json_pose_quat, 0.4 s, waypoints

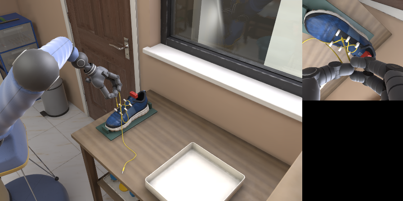R 676 -171 207, 59 -6 -80, 56 75 35, 0, tips 0 -9 157, 15 4 159, -15 5 159. Base. Camera 374 -1256 961, 33 74 -59, 91 -42 -2
{"arm": {"position": [0.676, -0.171, 0.207], "rotation": [0.304, 0.342, 0.886, 0.082], "gripper": 0.000, "thumb": [0.000, -0.009, 0.157], "index": [0.015, 0.004, 0.159], "middle": [-0.015, 0.005, 0.159]}, "base": [0.000, 0.000, 0.000]}

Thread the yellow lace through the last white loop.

{"arm": {"position": [0.673, -0.170, 0.211], "thumb": [0.000, -0.004, 0.154], "index": [0.015, 0.001, 0.157], "middle": [-0.015, 0.001, 0.157]}}
